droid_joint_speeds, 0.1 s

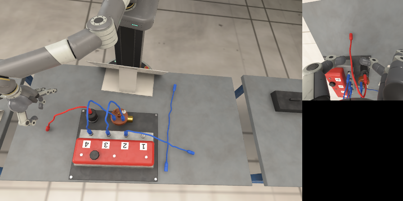R joints -9 82 -80 64 52 108 89, 728 -234 194, 8 15 -99, -100 -2 -8, 37, tips 0 -31 158, 30 123 159, 0 29 160, -30 124 157. Torso joints 899. Base. Camera 955 244 1055, -43 2 -90, -18 98 11

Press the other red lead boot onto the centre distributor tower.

[0.52, 0.25, 0.39, -0.55, 0.34, -0.07, 0.04, 0.75, 0.000, 0.000, 0.000, 0.000, 0.000, 0.000, 0.000, 0.000, 0.000, 0.000, 0.000, 0.000, -0.020, 0.000, 0.000, 0.00]
